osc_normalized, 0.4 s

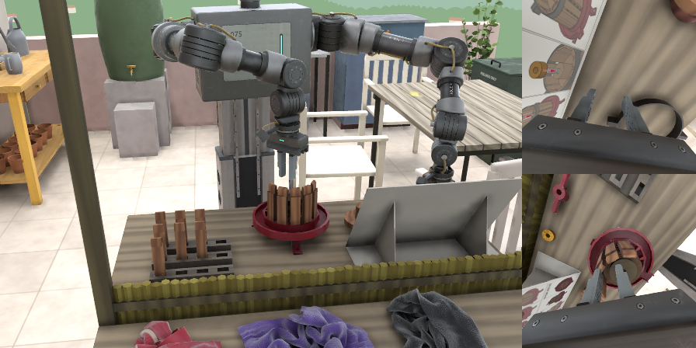R 419 15 228, 0 0 -100, -80 -60 0, 24. L 455 479 50, 0 0 -100, -99 -12 0, 48. Base. Camera 1662 -349 802, -89 21 -41, 23 97 -2

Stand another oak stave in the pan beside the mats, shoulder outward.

[0.112, -0.584, -0.063, -0.001, 0.005, -0.378, 0.57, 0.000, 0.000, 0.000, 0.000, 0.000, 0.000, 0.12, 0.000, 0.000, 0.000]
